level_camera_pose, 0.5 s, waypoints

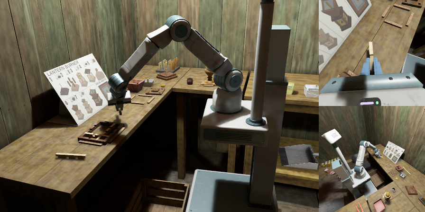R -226 575 1374, -12 79 60, 98 -1 22, 10. Base. Camera 637, -1 38 92, 100 4 0
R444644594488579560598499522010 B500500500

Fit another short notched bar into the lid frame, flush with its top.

R434641573453579539564500577000
